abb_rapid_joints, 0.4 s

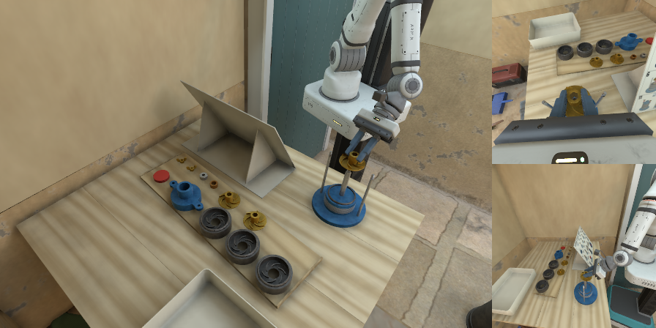R joints -63 18 128 -89 39 -47, 409 375 217, 75 9 -66, 12 -99 0, 26. Torso joints 574. Base. Camera 1022 757 778, -41 -62 -67, -84 55 0
MoveAbsJ [-62.9,18.5,128.2,-89.4,38.6,-46.5], vmax, fine, tool0;
g_MoveTo 26.3;
Set_torso [574.2];
Set_base [0.0,0.0,0.0];

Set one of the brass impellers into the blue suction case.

MoveAbsJ [-62.0,23.8,128.3,-97.4,38.6,-37.5], vmax, fine, tool0;
g_MoveTo 0.4;
